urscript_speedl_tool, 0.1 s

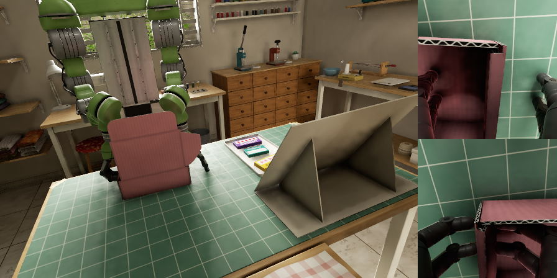R -329 432 686, 0 100 0, 97 0 26, 21, tips 18 -22 129, 18 16 129, -18 16 129, -18 -20 128. L -124 439 712, 0 100 -2, 96 1 29, 126, tips 19 74 147, 18 -75 146, -18 -74 146, -18 74 146. Base. Camera 453, -4 41 91, 100 9 0

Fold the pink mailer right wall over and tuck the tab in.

speedl(in_tool([0.001, -0.006, 0.011, 0.00, 0.00, 0.00]), a=5) # right
rq_move(231) # right
set_thumb([0.000, 0.018, -0.004]) # right
set_index([0.000, -0.019, -0.007]) # right
set_middle([0.000, -0.019, -0.007]) # right
set_ring([0.000, 0.014, -0.007]) # right
speedl(in_tool([0.000, 0.000, 0.000, 0.00, 0.00, 0.00]), a=5) # left
rq_move(17) # left
set_thumb([0.000, 0.000, 0.000]) # left
set_index([0.000, 0.000, 0.000]) # left
set_middle([0.000, 0.000, 0.000]) # left
set_ring([0.000, 0.000, 0.000]) # left
set_base([0.000, 0.000, 0.00])
